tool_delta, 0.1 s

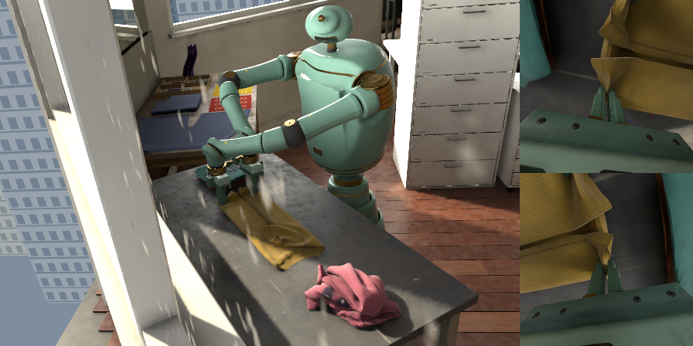R -94 860 1497, 2 100 -4, -47 5 88, 7. L -211 859 1428, 1 100 0, 47 -1 -88, 6. Base. Camera 1676, -4 47 88, 100 8 0

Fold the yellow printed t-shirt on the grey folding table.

R499498496497499500499 L500504496500500500500 B500500500
